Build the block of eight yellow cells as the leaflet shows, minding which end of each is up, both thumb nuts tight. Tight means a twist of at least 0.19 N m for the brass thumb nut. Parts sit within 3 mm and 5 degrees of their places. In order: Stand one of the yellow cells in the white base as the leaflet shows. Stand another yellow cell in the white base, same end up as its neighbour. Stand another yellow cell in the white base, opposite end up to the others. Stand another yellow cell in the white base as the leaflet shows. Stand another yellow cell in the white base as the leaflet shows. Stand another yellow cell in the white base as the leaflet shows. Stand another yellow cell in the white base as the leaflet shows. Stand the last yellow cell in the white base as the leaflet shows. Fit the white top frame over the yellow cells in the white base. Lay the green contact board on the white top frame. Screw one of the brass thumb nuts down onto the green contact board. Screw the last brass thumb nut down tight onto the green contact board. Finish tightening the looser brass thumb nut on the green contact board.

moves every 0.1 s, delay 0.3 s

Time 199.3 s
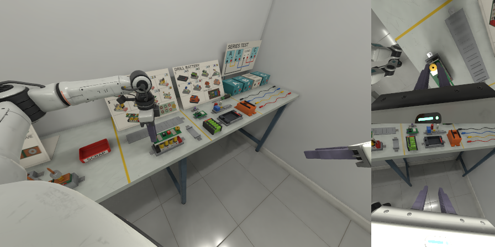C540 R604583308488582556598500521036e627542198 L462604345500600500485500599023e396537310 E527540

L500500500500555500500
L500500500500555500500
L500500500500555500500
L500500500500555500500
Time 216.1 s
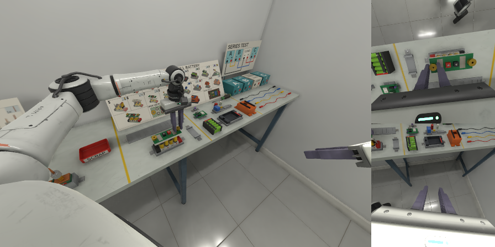C540 R604583308488582556598500521036e627542198 L489605362500600500414500449024e425537323 E527540

L501500500500505500500
hold
hold
L501500500500505499500
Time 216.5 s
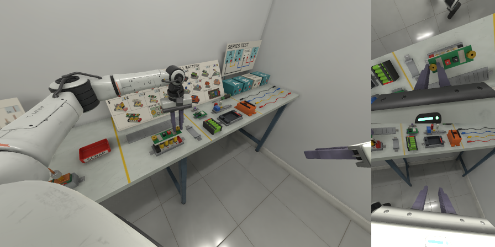C540 R604583308488582556598500521036e627542198 L489605362500600500406499465024e425537323 E527540

L501500500500509499500
L501500500500509500500
L501500500501507500500
L501500500501505500500
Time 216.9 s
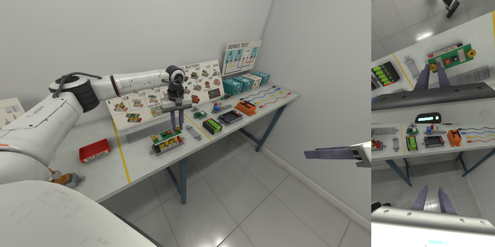C540 R604583308488582556598500521036e627542198 L489605362500600500405500469024e425537323 E527540

L501500500500503500500
hold
hold
L501500500500510500500
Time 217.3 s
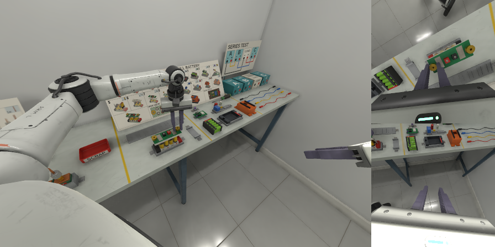C540 R604583308488582556598500521036e627542198 L489605362500600500402500479024e425537323 E527540

L501500500500519500500
L501500500500518500500
L501500500500512500500
L501500500500508500500
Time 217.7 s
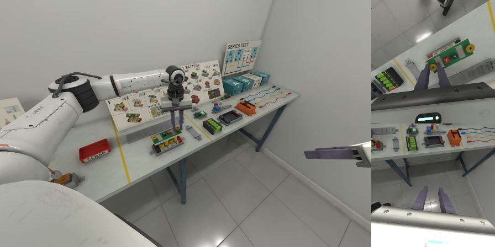C540 R604583308488582556598500521036e627542198 L489605362500600500401500489024e425537323 E527540

L501500500500505500500
hold
hold
L501500500500501500512
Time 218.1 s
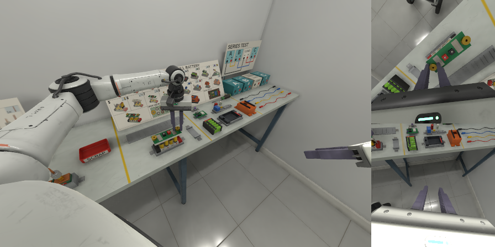C540 R604583308488582556598500521036e627542198 L489605362500600500400500503024e425537323 E527540

hold
hold
hold
L499500500
hold
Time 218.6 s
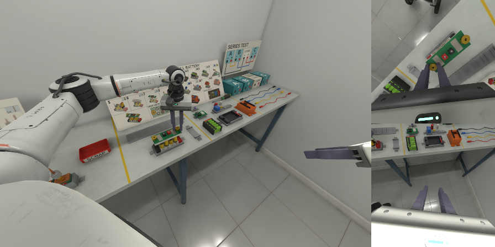C540 R604583308488582556598500521036e627542198 L489605362500600500400500505025e425537323 E527540

hold
hold
hold
hold
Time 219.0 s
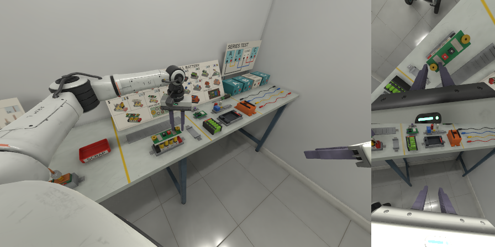C540 R604583308488582556598500521036e627542198 L489604362500600500400500506036e425537323 E527540

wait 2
L499495500
L499488500
L500479499501500499500e497488499
L500474498503500499507
L498475495506500497500
L496480492510500496515
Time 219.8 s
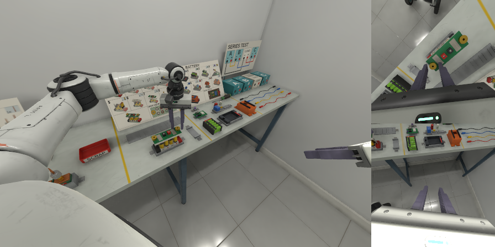C540 R604583308488582556598500521036e627542198 L489601362500600500400500506036e425536323 E527540

L495481489514500494500
L495480487517500493507
L495481487517500493500
L496483488515500494500
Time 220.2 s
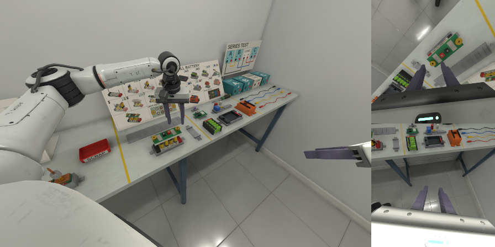C540 R604583308488582556598500521036e627542198 L487590358506599516400505506051e414531319 E527540

L497487491510501496500
L498492494505501498500
L500497498502500499500
L500500500501500500503
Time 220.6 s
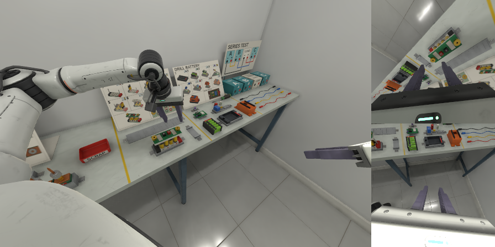C540 R604583309488582556598500521036e627542198 L486583354514592536401512508058e404531315 E527540

L500501500500500500500
hold
hold
hold
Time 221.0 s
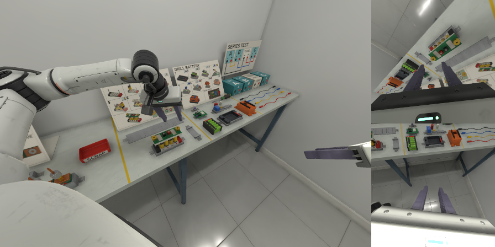C540 R604583308488582556598500521036e627542198 L485581353516590540401513509058e401531313 E527540

hold
hold
hold
hold
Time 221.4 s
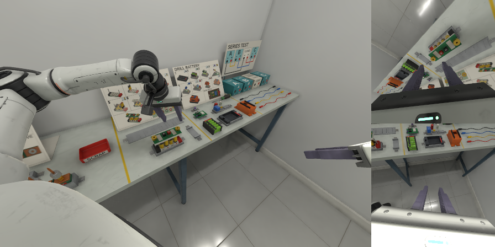C540 R604583308488582556598500521036e627542198 L485581353516591539401514509061e401531313 E527540

hold
hold
hold
hold
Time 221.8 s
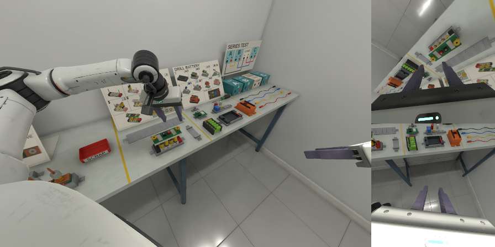C540 R604583308488582556598500521036e627542198 L485581353516591539401514509061e401531313 E527540

done
